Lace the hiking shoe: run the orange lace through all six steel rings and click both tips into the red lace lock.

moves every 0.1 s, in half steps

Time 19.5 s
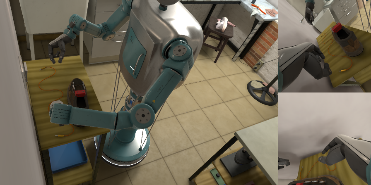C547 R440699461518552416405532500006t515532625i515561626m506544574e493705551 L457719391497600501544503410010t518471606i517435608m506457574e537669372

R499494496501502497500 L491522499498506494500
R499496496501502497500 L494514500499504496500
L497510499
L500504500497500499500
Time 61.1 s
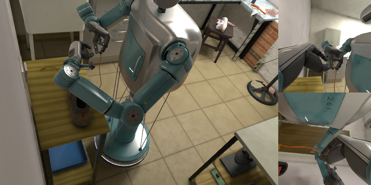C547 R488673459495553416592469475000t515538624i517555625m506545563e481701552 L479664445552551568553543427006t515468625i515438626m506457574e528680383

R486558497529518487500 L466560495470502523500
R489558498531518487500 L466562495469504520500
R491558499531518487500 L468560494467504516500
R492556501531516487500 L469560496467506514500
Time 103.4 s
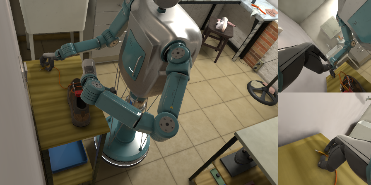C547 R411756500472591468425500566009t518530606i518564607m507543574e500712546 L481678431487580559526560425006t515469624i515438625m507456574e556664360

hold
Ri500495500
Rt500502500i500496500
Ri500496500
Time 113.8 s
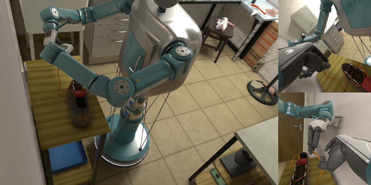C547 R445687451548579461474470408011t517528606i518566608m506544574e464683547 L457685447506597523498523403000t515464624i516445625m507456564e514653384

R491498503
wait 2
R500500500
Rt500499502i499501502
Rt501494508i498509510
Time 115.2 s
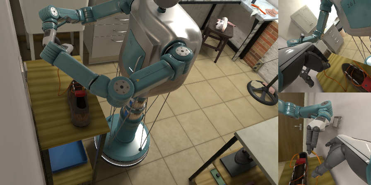C547 R445686451548579461474470408071t515488623i515604624m506544574e464683547 L457685447506597523498523403000t515464624i516445625m507456564e514653384

hold
hold
R500502500501498502500t501510501i500495501 L501502502499500503500
R500502500503498501500t501515501i500489501 L501506502498500505500
R500504500504498501500t500515501i500485501 L501510504495500508500
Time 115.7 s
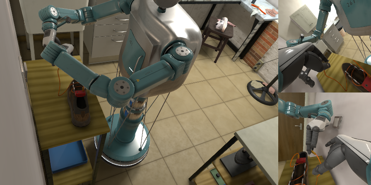C547 R445687451548579462475471408064t515494624i515602625m506544574e463682546 L457686448504597522498522403000t515464624i516445625m507456564e514653384

R500506500505498502500t500512500i500486500 L501512504493500511500
R500506500507498502500t500513500i500487500 L501512504493500511500
R500506500507498502500t500513500i500487500 L501514502493502511500
R502506499507496502500t500512500i500487500 L501514504493502511500
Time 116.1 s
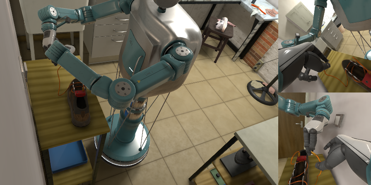C547 R445688451548581467477475406034t515513624i515581625m506544574e463681545 L457689448496598517496517402000t515464624i516445625m507456564e515653382

R502506499508496504500t500510500i500488500 L501514504495500510500
R500506500508496504500t500509500i500488500 L501514504495500510500
R500508500507496502500t500509500i500489500 L503514503493500511500
R500508500507498502500t500509500i500495500 L501512504493500511500
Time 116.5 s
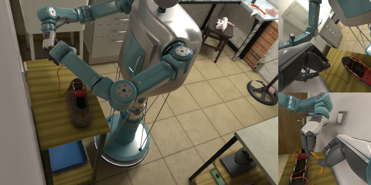C547 R445690451547584472480480404015t515525625i515566625m506544574e462680544 L457691449489599513494512401000t515464624i516445625m507456564e517654381

R502506499507498502500t500504500i500496500 L501512504493500511500
R502506499508496504500t500504500 L501514504493500511500
R500506500508496504500t500503499i500496499m500500499 L501514504493502511500
R500506500505498502500t500502500i500499500m500499500 L501514504493502511500
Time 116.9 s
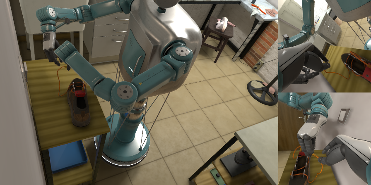C547 R445691451546586477482484403008t515530625i515562625m506544574e461678543 L457694449482598509494508400000t515464624i516445625m507456564e518655380

R500508500507498502500m500499500 L501514504493500511500
R500508500507496502500m500500501 L503514503493500511500
R500506500507496502500m500501500 L501512504493500511500e504494494
R500506500505498502500 L501514504493500511500e502494495
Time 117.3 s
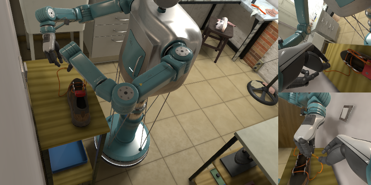C547 R445693451545587483485489402006t515532625i516562625m506543575e460677541 L457697450473596503493501400000t515464624i516445625m507456564e519655379

R500506500505498502500 L501512504493500511500
R502504499505498502500 L501514504495500508500
R502502499504498501500 L501512502495500508500
R500504500503498501500 L501510504496502508500
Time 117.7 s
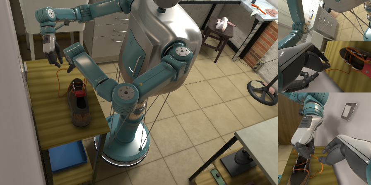C547 R445694452544589487486492401006t515532625i516562625m506544574e459676540 L457700450467594499493496400000t515464624i516445625m507456564e519655378

R500504500503498501500 L501508502496502508500
L501508502
R500502500503500501500 L503506501497500503500
R500502500
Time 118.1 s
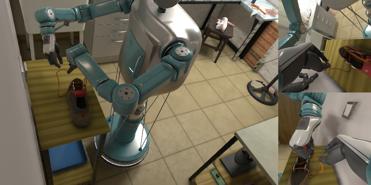C547 R445694452544589489487494401006t515532625i516562625m506544574e459676540 L457701451463593497492494401000t515464624i516445625m507456564e520655378

hold
hold
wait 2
R511508500497502499500
R520518501497504499500 Li501507498m500499499
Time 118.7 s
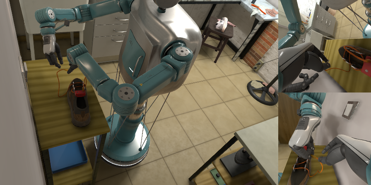C547 R446695452544589488487493401006t515532625i516562625m506544574e460677540 L457701451463593497492494401000t515464624i516445625m507456564e520655378

R524526502497504499500e511518524
R523528500497504499500
R516526498
R508520499498502501500
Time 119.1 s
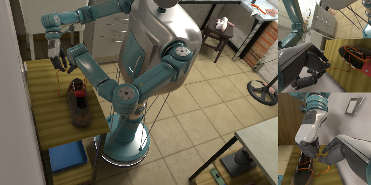C547 R451700452544589485484492402006t515532625i516562625m506544574e462680544 L457701451463593497492494401000t515463624i516445626m507455563e520655378

R504510499
hold
R500500500
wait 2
Rt500506500i501495500
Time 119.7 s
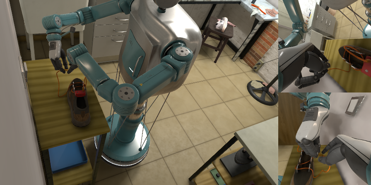C547 R451702451544589485484491402006t515532625i516562625m506544574e462681544 L457701451463593497492494401000t515463624i516445626m507455563e520655378

hold
Rt499506500i500495500
Rt500506500i500495500
Rt500502499i500498499
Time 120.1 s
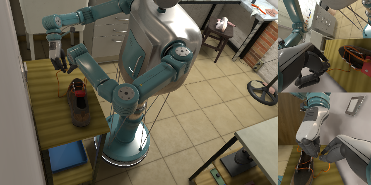C547 R451702451544589485484491402000t515537625i516557626m506544574e462681544 L457701451463593497492493401000t515463624i516445626m507455563e520655378

Rt501505498i501495498m500500499
Rt501510496i502491496m500500497
Rt501512496i502489496
Rm500500497
Rm500500497
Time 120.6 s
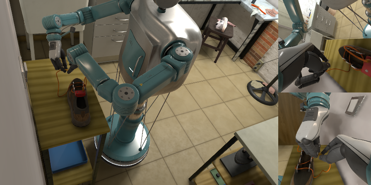C547 R451702451544589485484491402000t515538624i517556625m506544571e462681544 L457701451463593497492494401000t515463624i516445626m507455563e520655378

Rm500500497
Rm500500497
hold
Rm500500497 Lt501494498i501506498
Lt500498499i500502499
Rm500500497 Lt500501500i500499500
Lt500501500i500499500
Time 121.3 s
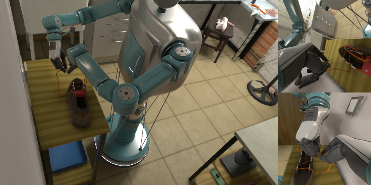C547 R451702451544589485484491402000t515538624i517556625m506544565e462681544 L457701451463593497492494401000t515464624i516444626m507455563e520655378

Rm500501498 Lt500502500i500498500
Lt500503500i500498500
Lt500504500i499496500
Lt500502500i499496500m500500502
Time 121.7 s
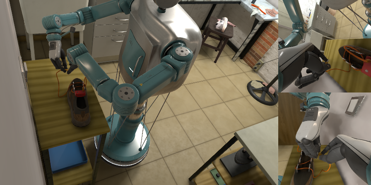C547 R451702451544589485484491402000t515538624i517556625m506545563e462681544 L457701451463593497492494401004t515467624i516441626m507455563e520655378

Lm500502504
Lm500501508
Lm500501504
Lm500500502
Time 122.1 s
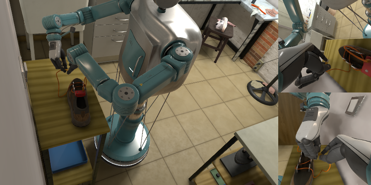C547 R451702451544589485484491402000t515538624i517556625m506545563e462681544 L457701451463593497492494401005t515468624i515438626m507456569e520655378

L500498500m499500502
L511488500
R497500499 L524476502m500500502
R484490497500500506500 L538474510494500496500m500500502
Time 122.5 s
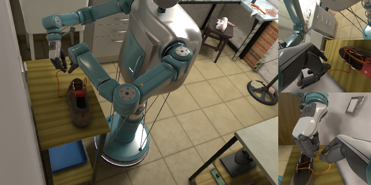C547 R451702451544589485484491402000t515538624i517556625m506545563e462681544 L459699451463593497492494401005t515468624i515438626m506456571e521654377

R468480493501502515500 L544482522485500488500m500500502
R447468489502504523500 L545496537479500482500m500500502
R436464487503506526500 L542508545475500479500m500500502
R443472489503506526500 L540518547473500478500e450470556
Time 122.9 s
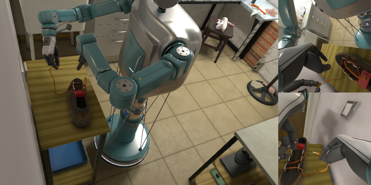C547 R440696449530594485483490402000t515538624i517556625m506545563e459676541 L469698457473595484491481402005t515468624i515438626m506457574e515649382

R463490492501506521500 L539522543471498479500
R495516498500506511500 L542530534475490484500
R523538505499506503500 L543540519480482490500
R550560510497504499500 L535542492490478502500
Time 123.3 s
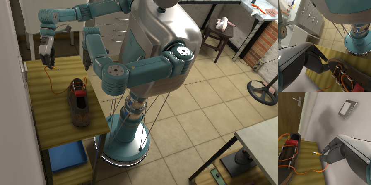C547 R437697449521597485480489403000t515538624i517556625m506545563e459676542 L477703463485593467493466406005t515468624i515438626m506457574e508645392

R568568512495504498500 L525538470502474510500
R577566513493502505500 L518534455509472518500
R579558512492502513500 L512528451512474521500
R572544512492502520500 L508526452512476521500
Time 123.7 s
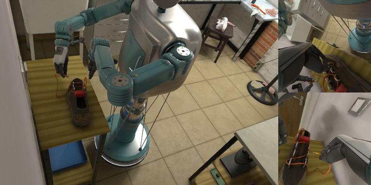C547 R452712451517597480478484404000t515538624i517556625m506545563e467687551 L482711455482592466516469406005t515468624i515438626m506457574e515650382

R564534511490500520500 L508524457509478518500
R547522506493498517500 L507520466507482514500
R532514506496498512500 L505514477506488511500
R515506501 L502506487502494506500
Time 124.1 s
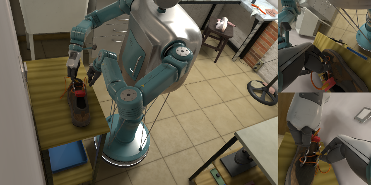C547 R462717453504597475481477405000t515538624i517556625m506545563e473692557 L483715448476592469531477408005t515468624i515438626m506457574e524654373

R504504501499500503500 L501502496501498502500
hold
hold
hold
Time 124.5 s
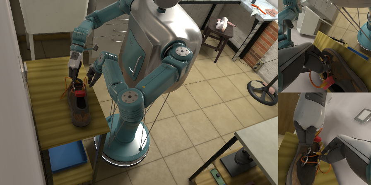C547 R463717453503597475481476405000t515538624i517556625m506545563e474693557 L483715447476592469532477408005t515468624i515438626m506457574e525655373

hold
L500500500
hold
R503504497499500498500 L499502503
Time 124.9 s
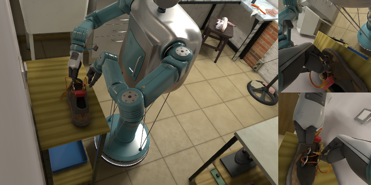C547 R463717453503597475481476405000t515538624i517556625m506545563e474693557 L483715447476592469532477408005t515468624i515438626m506457574e525655373

R508510493498498494500 L498504507500498500500
R511516490499492492500 L498506511501496502500
R513516489498488490500 L495506517501494502500
R511512490498484490500 L494510519501494502500
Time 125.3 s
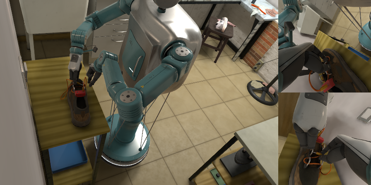C547 R465720451509596474484476404000t515538624i517556625m506545563e474693556 L483716450476592469535478409005t515468624i515438626m506457574e523656375

R507508491498480490500 L492512518
R506506494498478490500 L491514512500496500500
R506506494498478490500 L490514502
R507506495499478492500 L490512497
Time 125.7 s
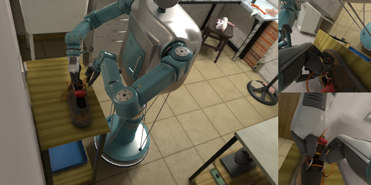C547 R467721449519595475495476403000t515538624i517556625m506545563e471692553 L481719452477592468537478410005t515468624i515438626m506457574e521659377

R509504495499478492500 L492510496
R509504495501480491500 L494510496
R509504497501480491500 L491512493e502498499
R510504498501480491500 L491512493e500498500
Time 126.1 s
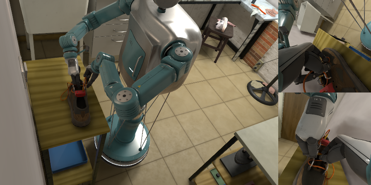C547 R469722448529593479510475404000t515538624i517556625m506545563e470691549 L479722451477592468537478410005t515468624i515438626m506457574e522659377

R511502500500482494500 L492510495
R510500498501486497500 L494510496
L497506497
hold
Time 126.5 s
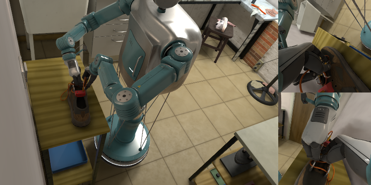C547 R471723448534593483519476405000t515538624i517556625m506545563e469690546 L478723450477592468537478410005t515468624i515438626m506457574e522660377

hold
L498500501t500498501i501504500
Lt500496501i501506500
Lt500496500i500501499
Lt500494499i500500499
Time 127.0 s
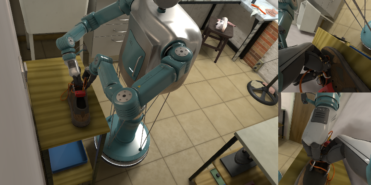C547 R471723448534593483519476405000t515538624i517556625m506545563e469690546 L478723450477592468537478410001t515465625i516441626m506457574e522660377

Lt500494500
hold
Rt501508498i501493498m500500499 Lt500499499i500502499
Rt501505499i500496499m500499500 Lt500497497i501506498m500500498
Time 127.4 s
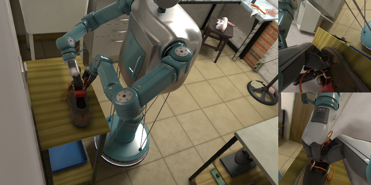C547 R471723448534593483519476405000t514538624i517556625m506545563e469690546 L478723450477592468537478410000t516461625i516440625m506456574e522660377

Rm500499502 Lt500495497i501507498m500500497
Ri500494498 Lt500496498i500504499m500500497
Rt501506498i501494498m500500502 Lm500500497
Lm500500497
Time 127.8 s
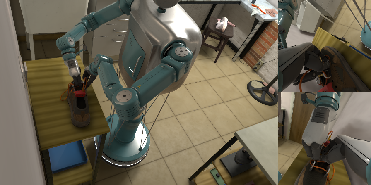C547 R471723448534593483519476405000t514538625i516557625m506544565e469690546 L478723450477592468537478410000t515461623i516442625m506456571e522660377

Li501504499m500500497
Rm500500501 Lt501495499m500500497
R501502502t501504499i501495499m500500502 Lm500500497
R501502502499500498500t501500499i500500499m500498504 Lm500500497
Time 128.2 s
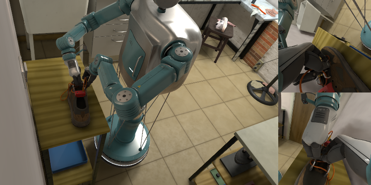C547 R471723448534593483519476405000t514538624i516557626m506544566e469690546 L478723450477592468537478410000t516461624i516442625m506456567e522660377

Rt500495500i499504500m500500504 Li500505499m500500497
Rt501494500i499505500m500501504 L500500500499500503500t500495498
R495490504m500501504 L504502501499506503500t500494498m500499498
R489472510m500500502 L509504501500516500500t500493498i501506498
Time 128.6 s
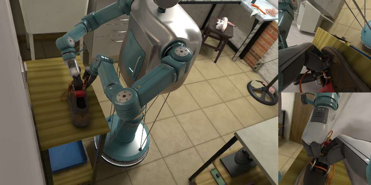C547 R471722449535592483519475405005t515533624i515561626m506544572e469690547 L478724450475591468536478409000t516461624i516442625m507456564e522660377

R486452516499492503500t500499500m500500502 L512504498500526500500
R490438519495480504500m500499501 L513504495500530500500m500500499
R498432518491470505500 L512502493500532500500t501496499i501504499
R504434516489466506500m500499501 L512502493499532498500t500498499i500502499m500501502
